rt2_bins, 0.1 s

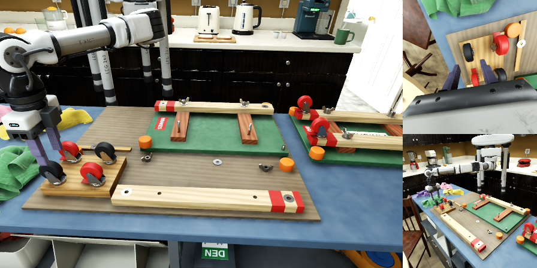R 729 -441 925, 0 1 -100, -81 58 1, 46. Base. Camera 1288 -400 1263, -70 47 -54, 55 83 2

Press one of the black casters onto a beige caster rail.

0 128 128 123 126 129 128 148 128 128 128
